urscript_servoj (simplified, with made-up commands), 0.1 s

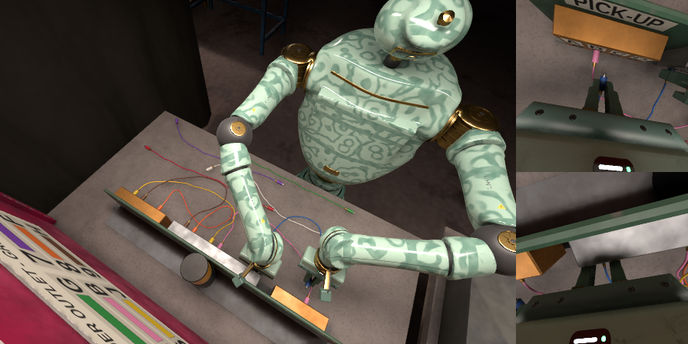R joints 92 9 -113 64 -108 76 -145, 567 -67 60, 10 0 -100, 0 -100 0, 24. L joints 98 21 -111 94 -126 77 -125, 522 84 103, 26 0 -97, -1 -100 0, 11. Torso joints 373. Base. Camera 686 -28 842, -47 -24 -85, -50 86 4
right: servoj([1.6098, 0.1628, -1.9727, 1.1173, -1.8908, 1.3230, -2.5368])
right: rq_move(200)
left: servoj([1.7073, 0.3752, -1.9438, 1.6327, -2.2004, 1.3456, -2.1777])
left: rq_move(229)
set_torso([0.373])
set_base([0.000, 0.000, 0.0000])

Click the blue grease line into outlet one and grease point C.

right: servoj([1.6158, 0.1664, -1.9725, 1.1273, -1.8910, 1.3264, -2.5330])
left: rq_move(254)
set_base([0.000, 0.000, 0.0001])
